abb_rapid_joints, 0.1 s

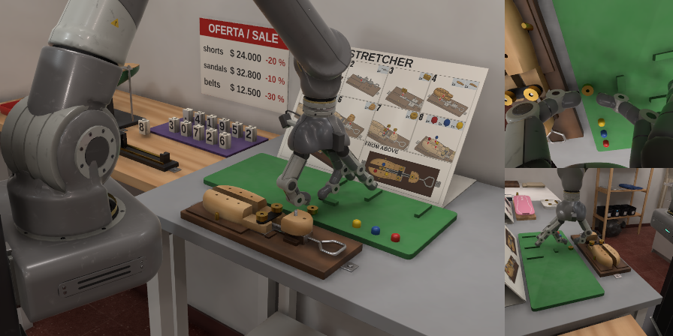R joints -23 28 -22 115 3 47 -20, 539 41 42, -1 0 -100, 100 0 -1, 22, tips 0 -24 158, 30 124 157, 0 22 160, -30 125 157. Torso joints 744. Camera -159 -745 547, 53 75 -39, 82 -57 1
MoveAbsJ [-23.2,27.6,-21.5,115.2,2.8,46.9,-20.1], vmax, fine, tool0;
g_MoveTo 22.4;
Set_thumb [0.0,-24.1,157.7];
Set_index [30.3,124.2,157.0];
Set_middle [0.0,21.6,160.5];
Set_ring [-30.3,124.9,156.8];
Set_torso [744.4];

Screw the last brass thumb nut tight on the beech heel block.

MoveAbsJ [-22.5,29.0,-20.8,115.5,4.3,44.6,-20.2], vmax, fine, tool0;
g_MoveTo 22.7;
Set_thumb [0.0,-24.0,157.7];
Set_index [30.3,123.5,157.6];
Set_middle [0.0,22.1,160.4];
Set_ring [-30.3,124.9,156.9];
